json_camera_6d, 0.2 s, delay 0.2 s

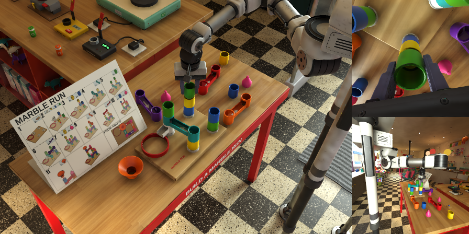R 51 -101 1417, 0 67 75, -100 5 -5, 41. Base. Camera 1145, 0 -67 -74
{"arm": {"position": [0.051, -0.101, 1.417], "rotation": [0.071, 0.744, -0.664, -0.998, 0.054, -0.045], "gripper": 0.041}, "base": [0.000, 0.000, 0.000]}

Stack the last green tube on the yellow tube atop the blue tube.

{"arm": {"position": [0.051, -0.095, 1.424], "rotation": [0.070, 0.745, -0.663, -0.998, 0.053, -0.046], "gripper": 0.031}, "base": [0.000, 0.000, 0.000]}
